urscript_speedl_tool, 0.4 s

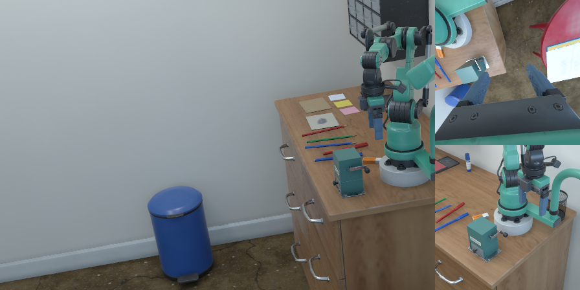R 297 656 1462, 1 100 1, -2 1 -100, 62. Camera 1688, -6 40 91, 99 15 0

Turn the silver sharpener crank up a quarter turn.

speedl(in_tool([-0.044, -0.136, 0.142, 0.19, 0.04, 1.39]), a=5)
rq_move(113)
